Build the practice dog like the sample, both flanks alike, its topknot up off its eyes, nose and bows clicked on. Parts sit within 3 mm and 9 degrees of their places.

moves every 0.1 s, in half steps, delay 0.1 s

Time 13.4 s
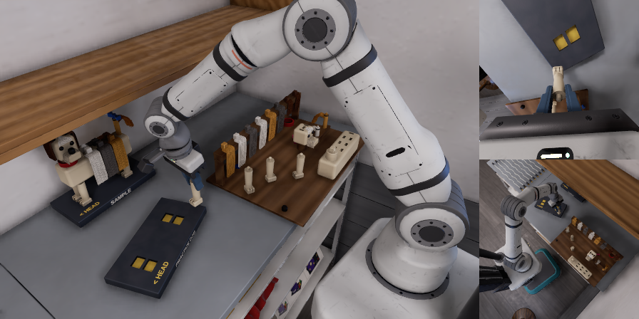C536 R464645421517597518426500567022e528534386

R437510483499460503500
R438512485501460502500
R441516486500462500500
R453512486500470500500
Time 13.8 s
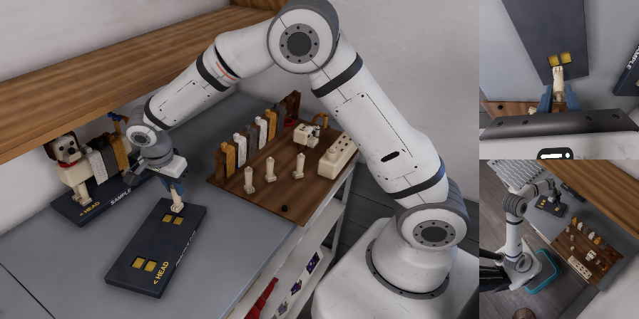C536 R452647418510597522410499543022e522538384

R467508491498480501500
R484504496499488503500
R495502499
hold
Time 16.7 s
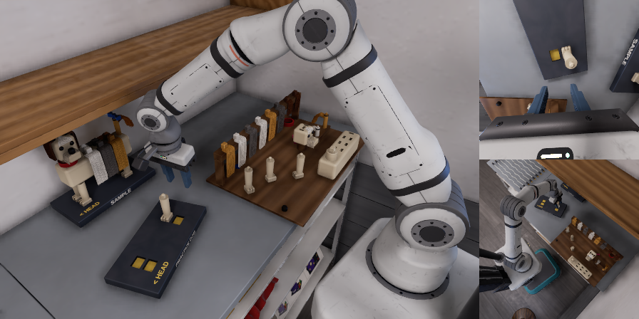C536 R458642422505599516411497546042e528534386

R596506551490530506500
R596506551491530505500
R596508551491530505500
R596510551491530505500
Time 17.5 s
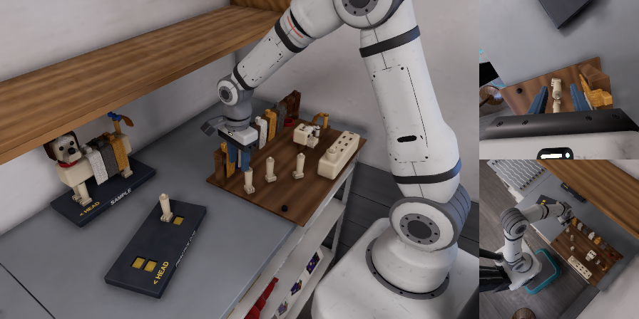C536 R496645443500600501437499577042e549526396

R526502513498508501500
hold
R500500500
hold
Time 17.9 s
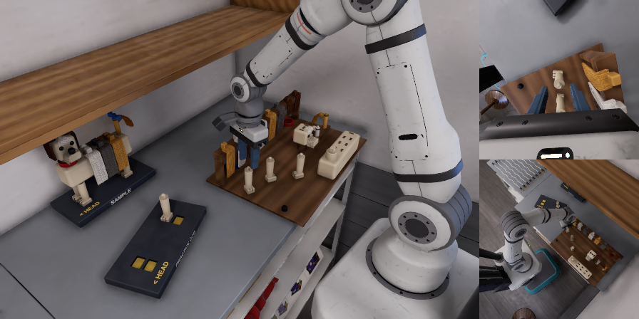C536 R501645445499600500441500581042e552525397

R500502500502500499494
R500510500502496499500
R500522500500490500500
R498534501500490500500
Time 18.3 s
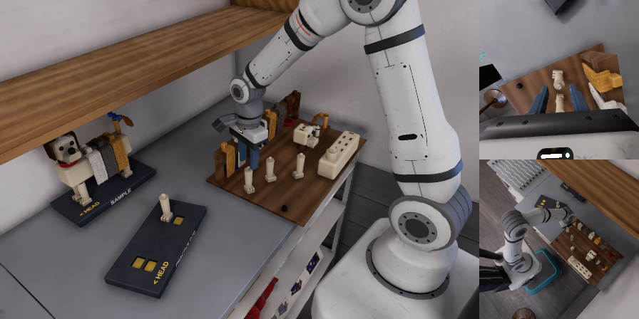C536 R501647445500600500439500580036e552525397

R498540501500492500500
R499538498
R500532500
R500520500
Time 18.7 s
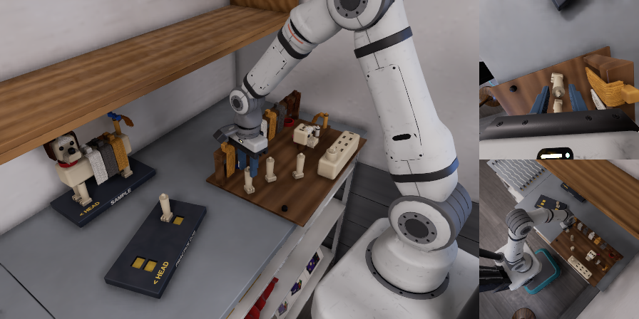C536 R500654446500600500436500577036e548528401

hold
hold
R502500499500500500476
hold
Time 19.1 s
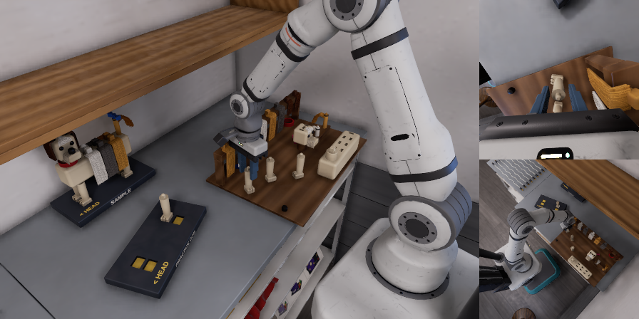C536 R500656446500600500436500577036e547529402

hold
R500498500
hold
hold
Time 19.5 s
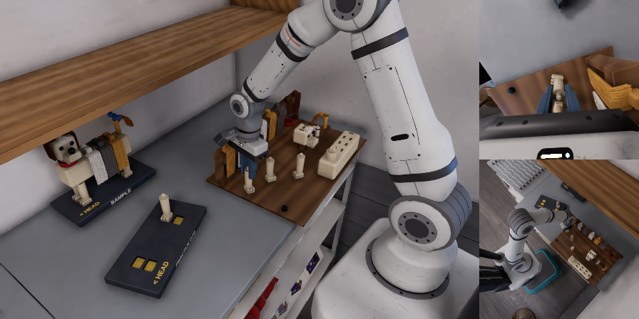C536 R500656446500600500436500577022e547529402

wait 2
R497488499
R494478497500502500500
R481476488500508500500
R465482476500516500500
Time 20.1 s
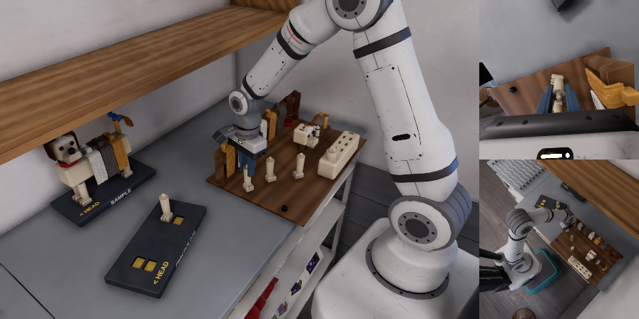C536 R499653445500600500437500577022e547528401

R447484464500524500500
R432480454500530500500
R423478447501534502500
R421478447501536502500
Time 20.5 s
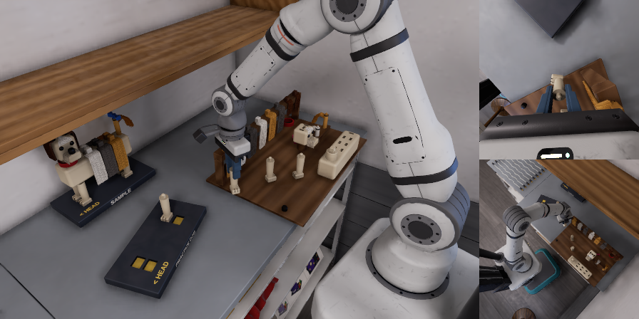C536 R488650437500600501451499587022e545528397

R421480447500536500500
R421482447498536501500
R420492445499536503500
R421502447501536502500
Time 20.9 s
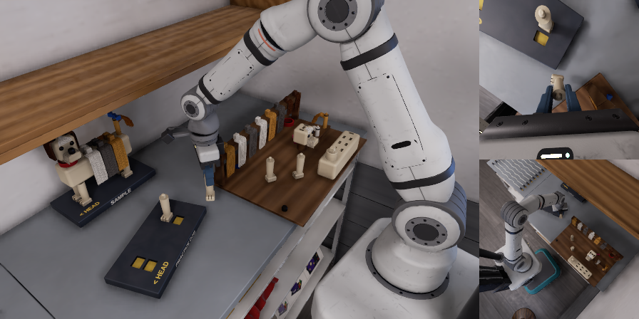C536 R472646426500600501475499597022e538529392

R422512448500536500500
R428516451500532500500
R443516461498526501500
R461510472499518503500
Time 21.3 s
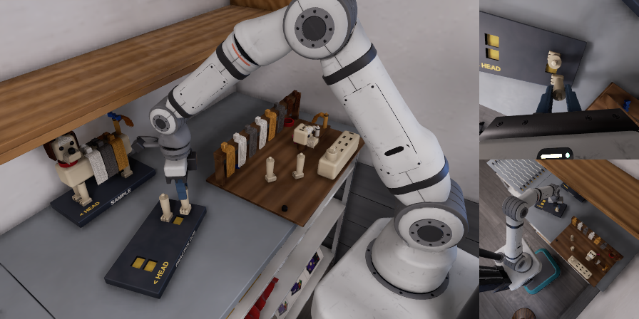C536 R457648415500600501498499600022e529534388

R479504487500510500500
R493500495500504500500
hold
hold
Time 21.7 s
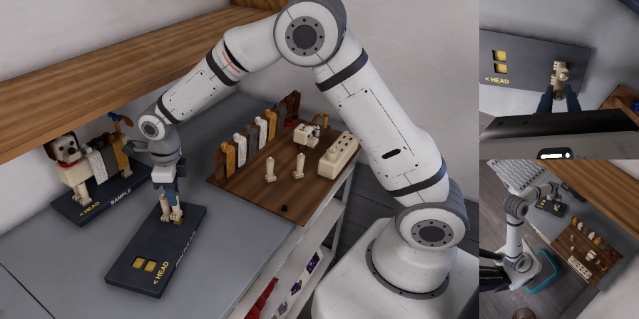C536 R453649412500600501505499600022e525537387

hold
hold
R501510502
R503518501
R503518501
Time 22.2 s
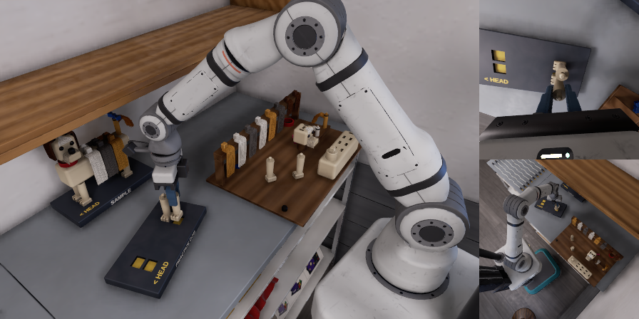C536 R453651413500600501505499600022e525537387

R500512500
R500510500
R500512500
R500508500
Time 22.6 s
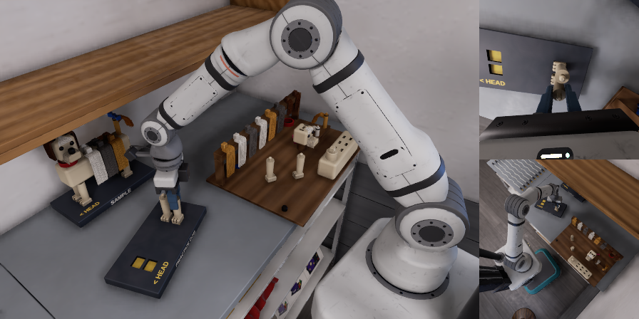C536 R453653413500600501505499600022e523538388

hold
hold
R500502500500500500510
hold
hold
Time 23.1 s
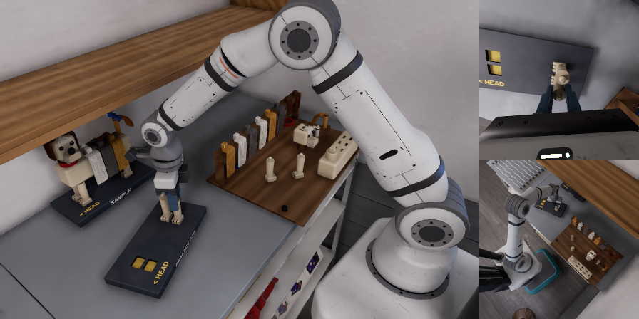C536 R453654413500600501505499600024e523538388

hold
R500488500
R500468500
R503452501
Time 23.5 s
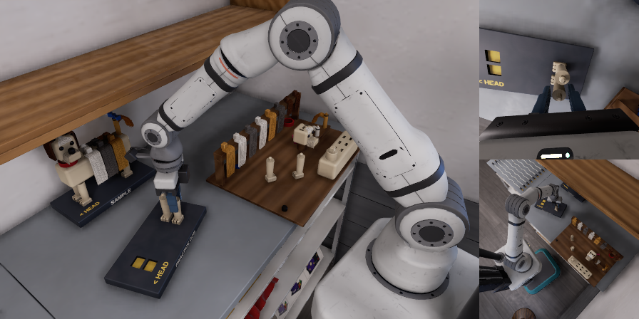C536 R453654413500600501505499600032e523538388

R508448502500498500500
R523458512501494497510
R543470526501490495500
R568484542500486493500
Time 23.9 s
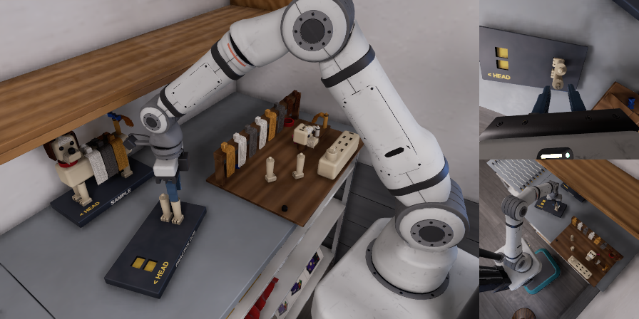C536 R455644414500600501503499600032e528534387

R586494557501484490500
R597502564501480490500
R599506567502480487500
R600508569502480487500
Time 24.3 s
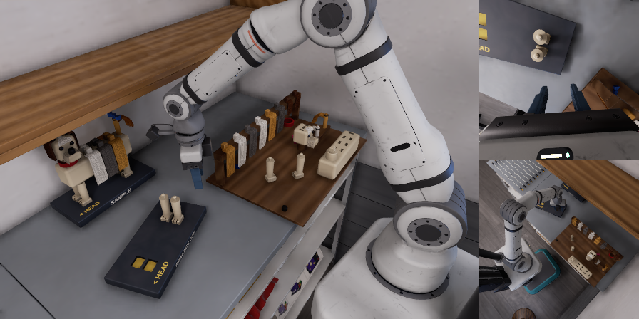C536 R471643425506600502492498600042e536530390

R600508569503480489500
R600506569503478489500
R601504566502478487500
R598506566502480487500
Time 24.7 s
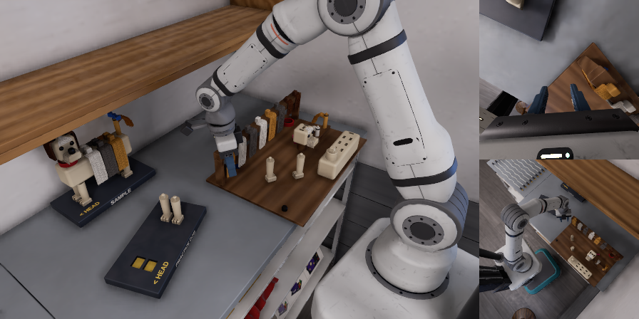C536 R491644439513599505477498597042e544528395

R596506567502482487500
R582504559503484489500
R563502545502486492500
R539502528501490495500
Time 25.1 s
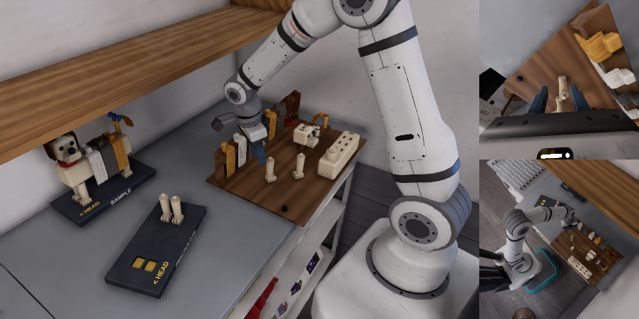C536 R510645452520598508465499594042e550527399

hold
hold
hold
R500500500
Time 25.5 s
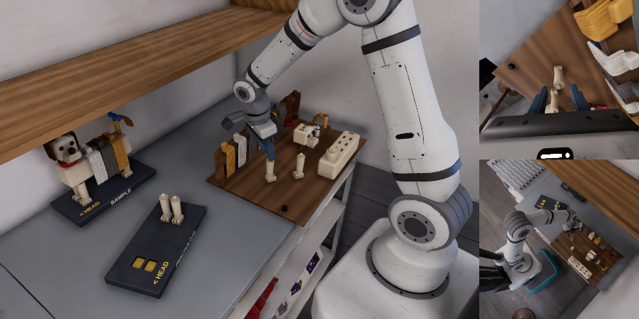C536 R515646456521597509461500592042e551527400

R503506501500500500494
R504518502
R506530503
R509536504
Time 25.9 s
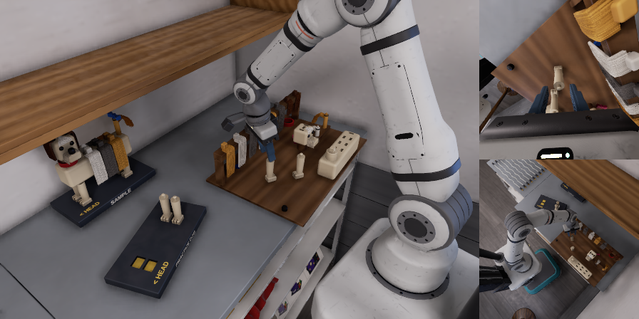C536 R515647456522597509460500592036e551527401

R508536502
R508534502
R505524501
R503512501
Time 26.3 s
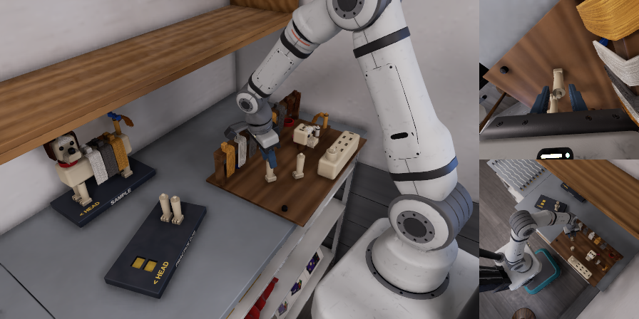C536 R517655457522597509461500592036e548530405

hold
hold
R500498500500500500476
hold
hold
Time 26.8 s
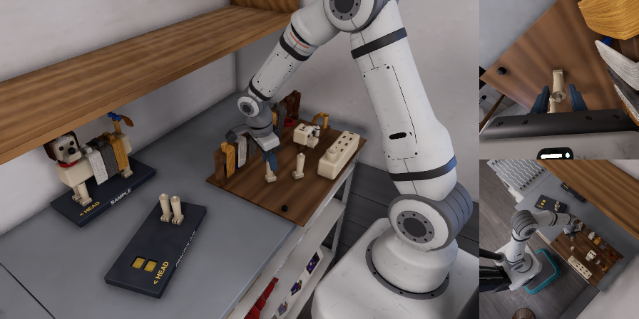C536 R517656457522597509461500592036e548530406

R500500500
hold
hold
hold
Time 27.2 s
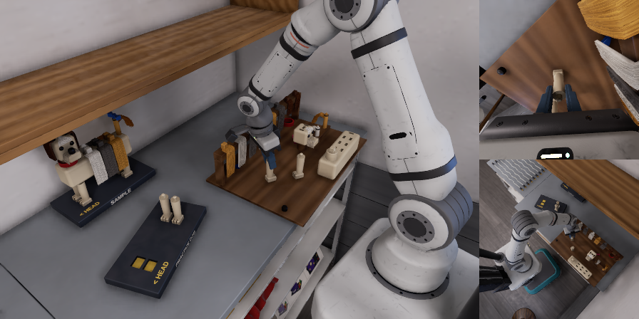C536 R517656457522597509461500592022e548530405

hold
R499488498500502500500
R495476496500504500500
R485476486500512500500
R474484476500520500500
R463488464500530500500
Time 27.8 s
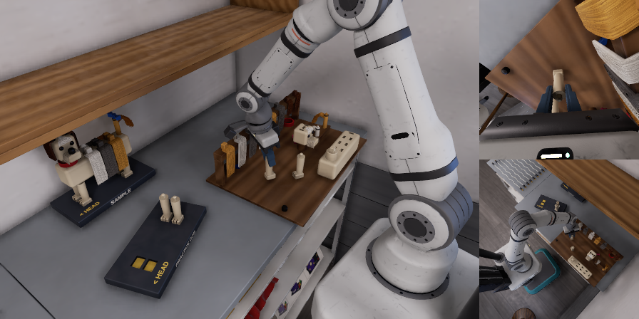C536 R516653456522597509464500593022e549529404

R456486456500536500500
R453486451500540500500
R452486449500540500500
R452490449500540500500
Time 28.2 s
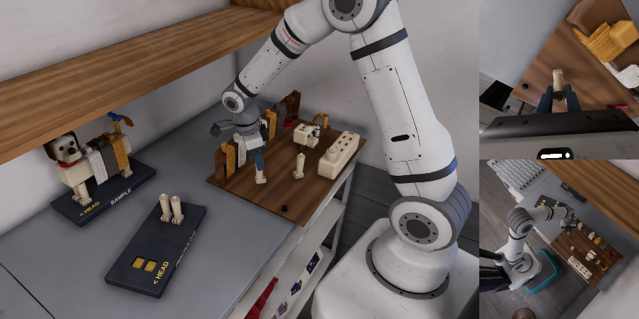C536 R508650447524597504487499599022e545529401

R450492450500540500500
R451494452498540501500
R451494452498540501500
R450494450501540502500
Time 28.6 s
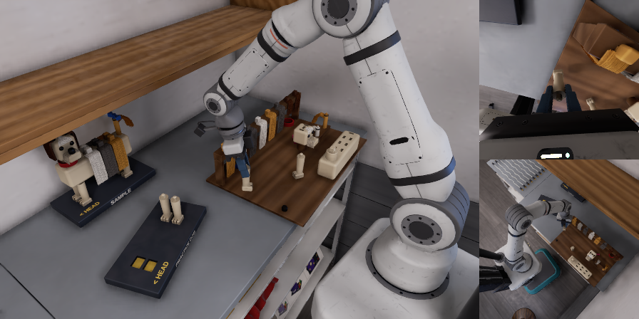C536 R498648437524597497516500599022e541530398

R450494450501540502500
R450494450500538500500
R451496452498540501500
R451496452500540500500
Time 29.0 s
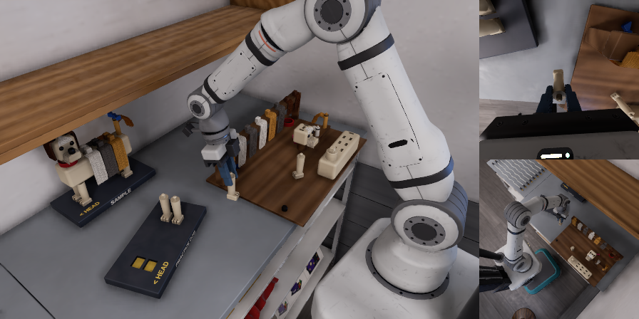C536 R488647426522597491542499591022e537531395

R451496452500540500500
R450494450500540500500
R449496451498540501500
R451496452498540501500
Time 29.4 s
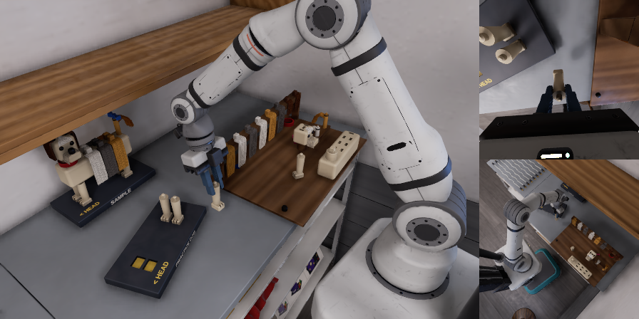C536 R478646416518597485566499575022e533532392

R450496453500540500500
R450496453501538502500
R450496453501538502500
R451496455498540501500
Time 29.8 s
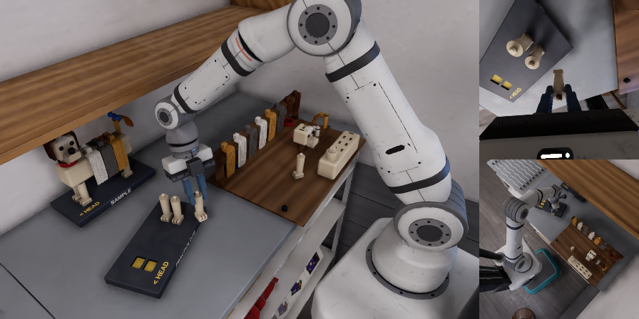C536 R467646406513597480584499554022e530534389

R448498454498540501500
R446500455498540501500
R446500455501540502500
R445500458501540502500
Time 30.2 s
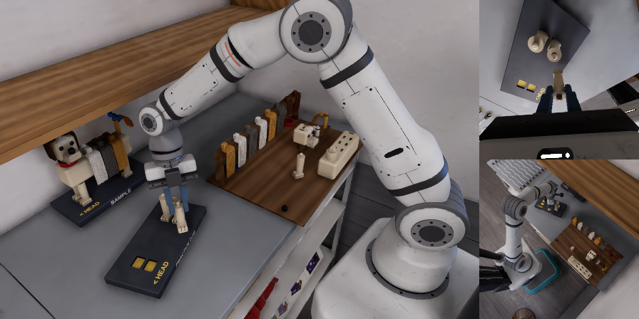C536 R457645397507597477596500528022e526535386

R445504458500540500500
R445508458498540501500
R445510458498540501500
R446512459501538502500
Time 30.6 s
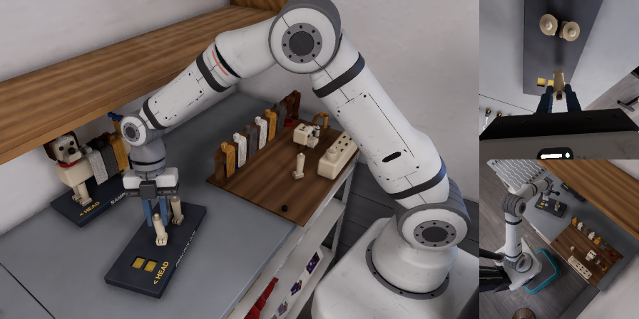C536 R446646388500597476600500500022e522538383

R448514463500536500500
R457512469500530500500
R471508478498522501500
R486504487
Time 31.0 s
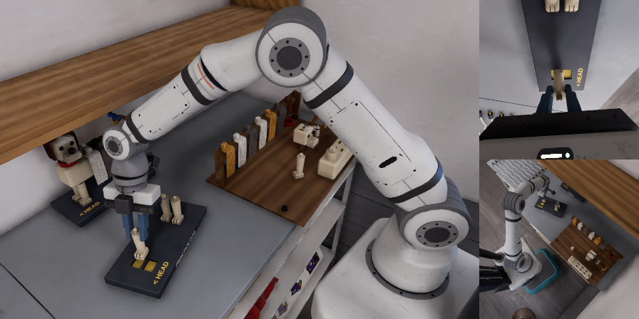C536 R436649380495597477597499475022e517542379

hold
hold
hold
hold
R500506500
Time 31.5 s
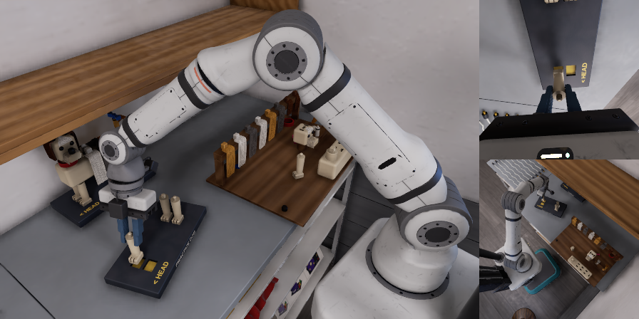C536 R434649379493597476596500471022e516542379

R503514501
R503516501
R500512500
R500512500
